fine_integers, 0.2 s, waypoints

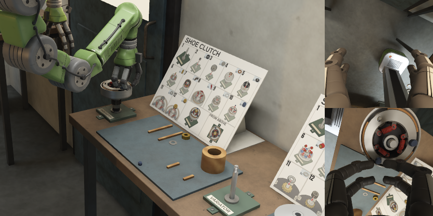R 506 -12 126, 0 1 -100, 87 49 0, 15, tips 18 -16 130, 18 15 131, -18 15 130, -18 -15 130. L 442 438 168, 0 0 -100, 34 -94 0, 126, tips 18 74 147, 18 -74 147, -18 -74 147, -18 74 147. Base. Camera -272 -1279 762, 54 73 -43, 82 -57 5
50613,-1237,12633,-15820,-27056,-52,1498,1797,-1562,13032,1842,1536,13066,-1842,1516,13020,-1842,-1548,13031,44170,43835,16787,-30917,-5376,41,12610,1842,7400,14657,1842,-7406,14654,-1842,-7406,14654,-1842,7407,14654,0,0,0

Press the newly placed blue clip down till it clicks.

50598,-1192,12852,-15808,-27055,-39,577,1799,-1110,13028,1842,1036,13066,-1842,1175,13019,-1842,-1128,13028,44145,43823,16800,-30917,-5376,42,12610,1842,7400,14657,1842,-7408,14654,-1842,-7408,14653,-1842,7408,14654,3,-1,2
